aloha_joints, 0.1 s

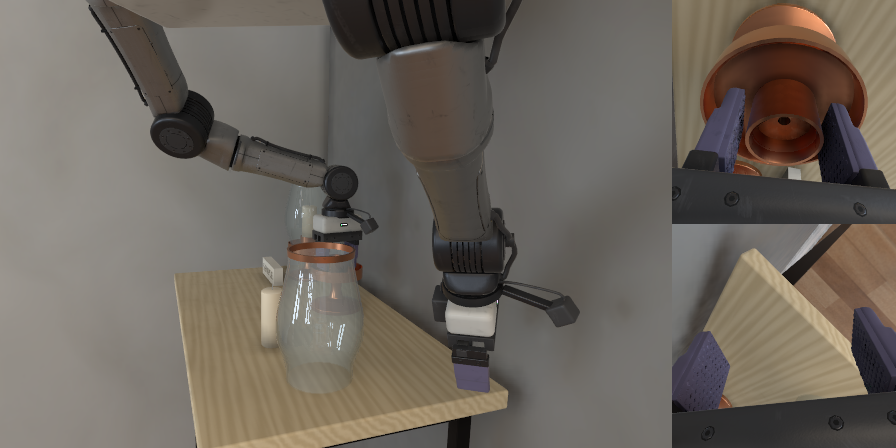R joints -62 -6 11 117 2 -31 92, 35 -301 92, 39 -16 -91, -89 18 -41, 94. L joints 42 4 -86 69 44 -74 108, 417 -53 100, 0 0 -100, -62 79 0, 56. Torso joints 645. Base. Camera -573 -208 351, 97 16 -16, 16 -99 2
[0.726, 0.066, -1.497, 1.201, 0.767, -1.298, 1.883, 0.59, -1.076, -0.099, 0.192, 2.040, 0.042, -0.542, 1.606, 1.00, 0.645, 0.000, 0.000, 0.000]

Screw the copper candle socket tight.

[0.724, 0.066, -1.495, 1.202, 0.762, -1.300, 1.898, 0.59, -1.076, -0.099, 0.192, 2.040, 0.042, -0.541, 1.606, 1.00, 0.645, 0.000, 0.000, 0.000]
